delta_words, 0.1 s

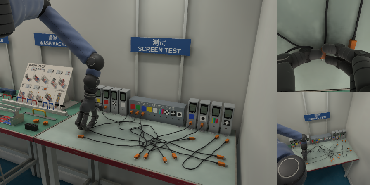R -266 527 1026, -13 99 -1, -43 -6 -90, 1, tips 0 -15 158, 15 5 158, -15 13 161. Base. Camera 543, 0 30 95, 100 -2 0

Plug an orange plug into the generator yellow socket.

R left 1 down 7 near 1 tipaway 0 close 1t500506497i500500500m500492495 B500500500
